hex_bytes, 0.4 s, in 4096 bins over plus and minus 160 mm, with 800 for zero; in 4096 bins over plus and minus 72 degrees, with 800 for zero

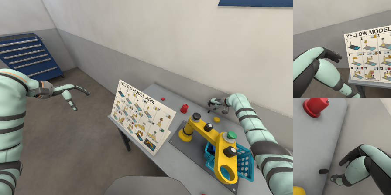R 491 566 477, 22 97 12, -47 0 88, 16, tips 13 19 105, 13 59 105, 5 36 62. L -298 323 312, 42 91 -5, -11 0 -99, 81, tips 13 10 103, 18 -89 104, 3 -90 105. Base. Head 2 40. Camera 632, 0 70 72, 100 0 0

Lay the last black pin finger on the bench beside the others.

8107FC844800800800CD68008008008008008008008008008008047FF800800800000800800800800800800800800800800800800800800
